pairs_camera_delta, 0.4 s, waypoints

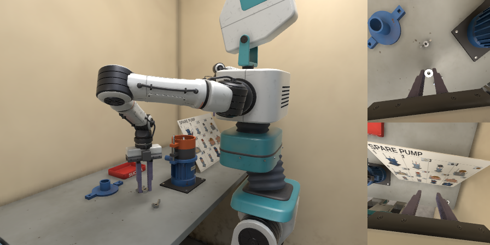R 197 -51 1371, -1 99 16, 52 -13 84, 50. L -151 254 906, 0 99 16, 91 -6 40, 26. Base. Camera 457, 1 -99 -16

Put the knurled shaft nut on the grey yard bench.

R: position x=+0 y=+0 z=+0 rotation rx=+0.0 ry=+0.0 rz=-0.1 | L: position x=-4 y=+38 z=+3 rotation rx=+0.3 ry=+8.0 rz=+1.5 grip=-26 | base forward=+0 left=+0 turn_left=+0.0
